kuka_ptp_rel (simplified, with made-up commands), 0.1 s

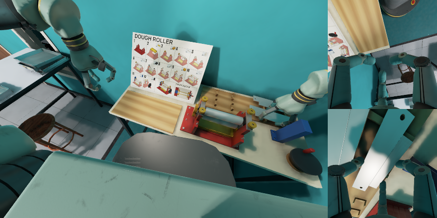R joints 92 69 -101 92 -119 96 8, 468 -469 30, 0 0 -100, -97 26 0, 75, tips 0 -54 147, 35 22 146, -35 22 146. L joints 134 62 -122 119 -103 105 -159, 391 327 199, 0 -1 -100, -100 -5 0, 35, tips 0 26 133, 22 -13 132, -22 -13 133. Torso joints 310. Base. Camera 95 12 514, 56 10 -82, 18 -98 0

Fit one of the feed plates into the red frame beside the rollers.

R: GRIP(45.7)
L: GRIP(35.7)
